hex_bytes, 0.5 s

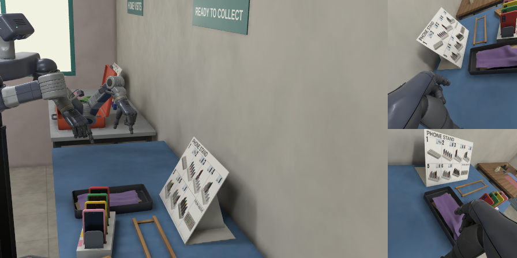R -459 585 1796, 11 98 13, 77 0 -63, 72, tips 15 -12 123, 15 106 124, 7 44 74, -10 40 66, -22 39 60. L -313 586 1967, -11 98 -14, -77 0 64, 72, tips 15 12 123, 15 -106 124, 7 -44 74, -10 -40 66, -22 -39 60. Base. Camera 820, 1 28 96, 100 -4 0

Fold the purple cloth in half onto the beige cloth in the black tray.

7F580580180080080040080080080080080080080080080080080080080080080080D7F1802800800800405800800800800800800800800800800800800800800800800800800
